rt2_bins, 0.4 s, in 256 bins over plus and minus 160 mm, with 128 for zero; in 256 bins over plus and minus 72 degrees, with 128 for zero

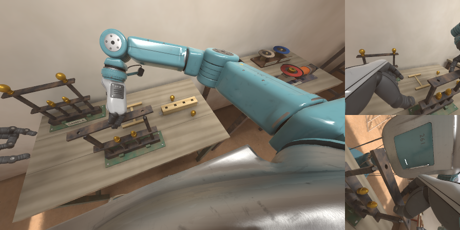R 376 96 298, -1 55 -84, -100 0 1, 13, tips 15 27 124, 17 66 125, 6 45 63. L 376 332 308, 0 -71 -70, -100 0 0, 37, tips 15 -11 124, 15 -83 126, 6 -44 74. Base. Head -21 57. Camera 126 -24 633, 51 -19 -84, -35 -94 0

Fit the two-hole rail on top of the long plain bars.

0 128 128 125 128 129 128 255 128 128 128 128 128 128 128 128 128 128 128 128 128 128 128 158 128 128 128 128 128 128 128 128 128 128 128 128 128 128
